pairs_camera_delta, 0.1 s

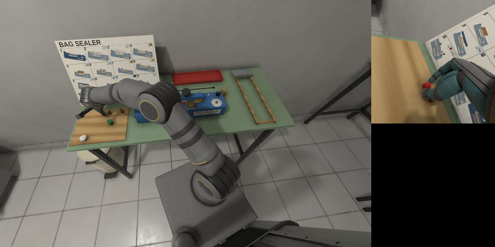R -409 -56 716, 0 55 84, -60 -67 44, 10, tips 13 23 105, 13 55 106, 5 36 62. Base. Head -25 57. Camera 1374, 0 -54 -84

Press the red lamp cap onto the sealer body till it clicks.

position x=+1 y=+1 z=+2 grip=-7 thumb thumb_x=+0 thumb_y=+3 thumb_z=+0 index index_x=+0 index_y=-7 index_z=+0 middle middle_x=+0 middle_y=+0 middle_z=+0 | base forward=+0 left=+0 turn_left=+0.0
